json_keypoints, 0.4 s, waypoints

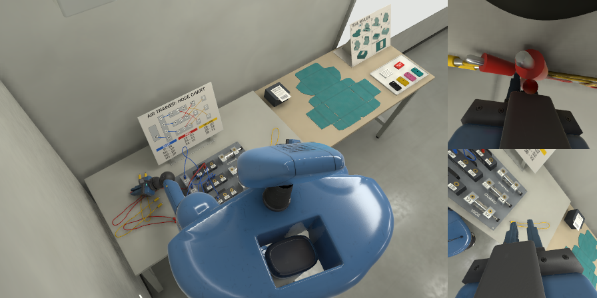R 434 -279 255, 60 30 -74, 79 -37 50, 22. L 541 454 18, 19 82 -55, -97 23 0, 12. Base. Camera -262 286 1586, 49 -20 -85, -32 -95 4
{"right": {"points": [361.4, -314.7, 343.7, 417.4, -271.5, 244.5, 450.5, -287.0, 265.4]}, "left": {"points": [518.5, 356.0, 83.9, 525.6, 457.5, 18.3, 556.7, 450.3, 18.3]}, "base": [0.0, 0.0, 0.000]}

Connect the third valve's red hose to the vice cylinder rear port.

{"right": {"points": [361.1, -314.7, 344.7, 417.1, -271.4, 245.5, 450.2, -286.9, 266.4]}, "left": {"points": [518.5, 356.1, 94.0, 531.4, 456.2, 28.3, 550.9, 451.6, 28.3]}, "base": [0.1, 0.1, -0.001]}
